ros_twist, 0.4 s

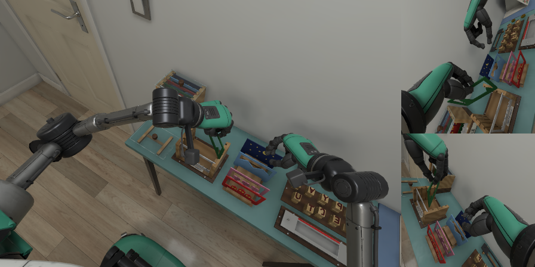R 572 -168 255, 5 24 -97, 80 57 19, 11, tips 15 34 124, 24 59 126, 7 60 126, -10 40 66, -21 39 59. L 545 -4 265, 26 -1 -96, -74 64 -21, 0, tips 15 -41 124, 24 -53 125, 5 -53 126, -10 -43 56, -22 -42 51. Base. Camera 243 -86 726, 50 22 -84, 52 -85 9

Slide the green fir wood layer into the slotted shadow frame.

right_twist: {linear: {x: -0.040, y: -0.042, z: -0.083}, angular: {x: 0.12, y: 0.11, z: -0.69}}
right_gripper: {position: 0.010}
right_thumb: {thumb_x: 0.000, thumb_y: 0.000, thumb_z: 0.000}
right_index: {index_x: 0.000, index_y: 0.000, index_z: 0.000}
right_middle: {middle_x: 0.000, middle_y: 0.000, middle_z: 0.000}
right_ring: {ring_x: 0.000, ring_y: 0.000, ring_z: 0.000}
right_little: {little_x: 0.000, little_y: 0.000, little_z: 0.000}
left_twist: {linear: {x: 0.008, y: 0.028, z: -0.010}, angular: {x: -0.15, y: 0.12, z: 0.70}}
left_gripper: {position: 0.000}
left_thumb: {thumb_x: 0.000, thumb_y: 0.000, thumb_z: 0.000}
left_index: {index_x: 0.000, index_y: 0.000, index_z: 0.000}
left_middle: {middle_x: 0.000, middle_y: 0.000, middle_z: 0.000}
left_ring: {ring_x: 0.000, ring_y: 0.000, ring_z: 0.000}
left_little: {little_x: 0.000, little_y: 0.000, little_z: 0.000}
cmd_vel: {linear: {x: 0.000, y: 0.000}, angular: {z: 0.000}}
